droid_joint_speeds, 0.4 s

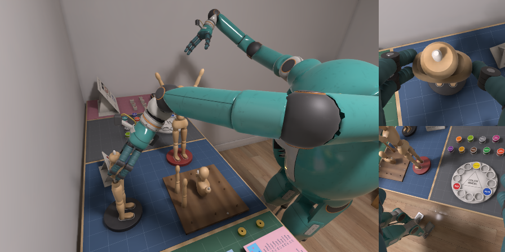R joints 41 91 5 67 123 -99 60, 442 -500 419, 43 61 -67, 61 -74 -28, 126, tips 0 -75 146, 12 74 147, -12 74 147. L joints 101 47 -89 73 -113 64 -28, 698 192 213, 60 15 -79, 12 -99 -10, 62, tips 0 42 146, 12 -35 147, -12 -40 147. Torso joints 481. Base. Camera 533 623 584, -5 -87 -49, -100 4 4

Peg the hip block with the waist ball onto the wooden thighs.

[0.01, 0.00, -0.01, 0.00, 0.00, 0.00, 0.00, 0.00, 0.000, 0.000, 0.000, 0.000, 0.000, 0.000, 0.000, 0.000, 0.000, -0.05, -0.05, -0.01, -0.08, -0.03, -0.06, -0.01, 0.62, 0.000, 0.000, 0.000, 0.000, 0.000, 0.000, 0.000, 0.000, 0.000, 0.000, 0.000, 0.000, 0.000]
